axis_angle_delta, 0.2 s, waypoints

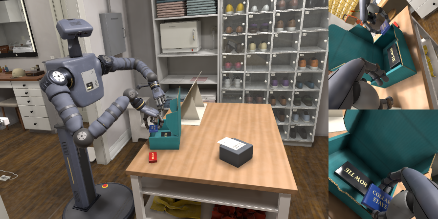R 512 -38 959, 0 0 -100, 92 38 0, 42, tips 15 17 124, 24 74 125, 7 74 126, -10 42 56, -22 42 51. L 454 224 962, 28 0 -96, -46 88 -13, 30, tips 15 -24 124, 24 -70 125, 6 -70 125, -10 -40 66, -22 -39 60. Base. Camera 1027 -1155 1523, -35 87 -36, 94 34 -7

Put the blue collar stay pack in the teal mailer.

right position: 1.1 4.6 -0.1; rotation: 0.00 0.00 1.00 3.0; gripper: 2.8; thumb: 0.0 1.1 -0.1; index: -0.1 -0.6 -0.1; middle: 0.0 -0.6 -0.1; ring: 0.0 0.0 0.0; little: 0.0 0.0 0.0
left position: 0.0 0.0 0.0; gripper: 3.1; thumb: 0.0 0.0 0.0; index: 0.0 0.0 0.0; middle: 0.0 0.0 0.0; ring: 0.0 0.0 0.0; little: 0.0 0.0 0.0
base: 0.0 0.0 0.0
